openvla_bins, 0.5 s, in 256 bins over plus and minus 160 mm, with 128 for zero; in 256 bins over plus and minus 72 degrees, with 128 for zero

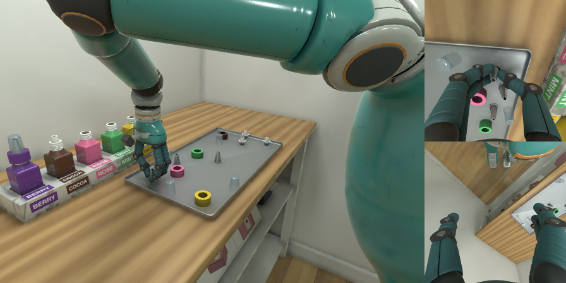R 414 -254 655, -3 92 39, -95 9 -30, 126, tips 0 -75 146, 12 74 147, -12 74 147. L -155 81 677, -4 92 39, -86 -23 45, 5, tips 0 12 145, 12 -10 146, -12 -11 147. Base. Camera 1170, 3 -92 -39

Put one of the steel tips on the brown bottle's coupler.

128 128 128 128 128 128 255 128 128 128 128 128 128 128 128 128 95 82 102 128 128 128 0 128 127 128 128 129 128 128 129 128 128 128 128
